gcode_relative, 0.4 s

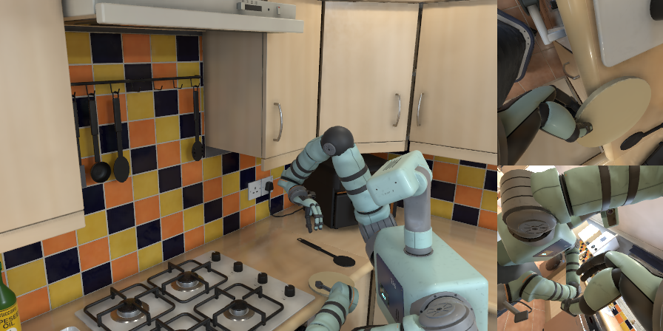R 251 -265 1175, -9 52 -85, -27 81 52, 44, tips 13 12 104, 17 70 106, 4 67 105. L 144 -306 916, -29 -96 0, 0 0 100, 5, tips 13 -30 104, 17 -47 105, 3 -48 105. Camera 505 944 1707, -4 -96 -26, -100 4 0

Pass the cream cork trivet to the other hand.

T1 G91 G1 X1.1 Y-0.2 Z-0.4 A0.0 B0.0 C0.0 S43.3
T1 M100 (thumb) 0.0 -6.6 0.2
T1 M100 (index) 0.0 1.3 0.3
T1 M100 (middle) 0.0 1.9 0.0
T2 G91 G1 X0.0 Y-0.3 Z0.4 A0.0 B0.0 C0.0 S0.0
T2 M100 (thumb) 0.0 1.1 1.0
